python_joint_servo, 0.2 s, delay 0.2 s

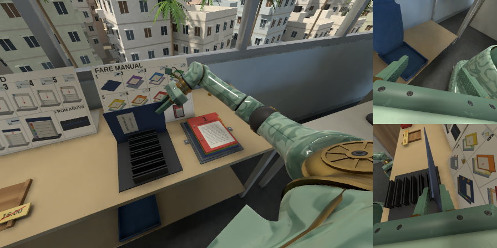R joints 58 44 -31 79 -106 92 -86, 604 -242 945, 23 78 -58, 96 -28 0, 22. L joints 4 38 -19 73 131 -71 88, 361 246 615, 21 -85 -48, -97 -25 2, 110. Torso joints 263. Base. Head -37 43. Camera 163 -50 1303, 58 -44 -69, -61 -80 0
right.servo_j([1.013, 0.767, -0.539, 1.371, -1.853, 1.602, -1.498])
right.gripper.move(0.022)
left.servo_j([0.068, 0.658, -0.337, 1.277, 2.288, -1.239, 1.539])
left.gripper.move(0.110)
torso.move(0.263)
base.move(0.000, 0.000, 0.000)
head.move(-0.651, 0.758)

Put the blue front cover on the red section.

right.servo_j([1.012, 0.769, -0.538, 1.375, -1.853, 1.602, -1.495])
right.gripper.move(0.000)
